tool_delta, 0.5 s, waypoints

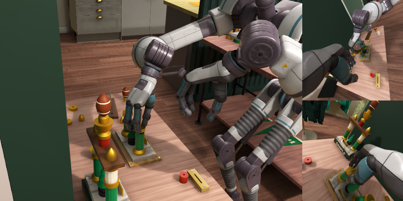R -9 557 869, -1 100 -2, -59 -2 -81, 30, tips 21 28 154, 34 78 155, 9 78 155. L 158 403 713, 0 100 1, 86 1 -51, 39, tips 21 -28 153, 34 -88 155, 9 -88 155. Base. Camera 698, 3 47 88, 100 -6 0

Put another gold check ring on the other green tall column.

R500500510500500500485t500507499i499497499m500497499 L500500500500500500504t500502500i500497500m500497500 B500500500
